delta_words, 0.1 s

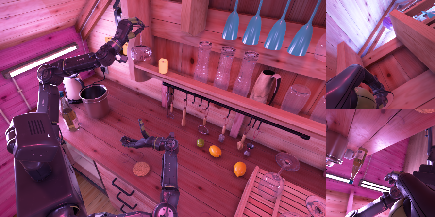R -157 721 679, -71 -52 48, -60 80 -3, 96, tips 15 -27 114, 21 120 115, 4 121 116, -12 122 112, -28 118 91. L -99 326 948, 69 11 71, -8 99 -8, 0, tips 15 -42 123, 21 -55 125, 9 -53 124, -10 -43 56, -22 -42 51. Camera 1001, 0 66 75, 100 0 0

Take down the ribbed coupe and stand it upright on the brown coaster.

R left 8 up 16 away 16 tipnear 7 cw 2 tipleft 15t500501500i500500500m500500500r500500499l500500500 L left 19 down 17 near 40 tipnear 1 cw 3 tipleft 1t503470483i499517492m496514492r500501500l500500500
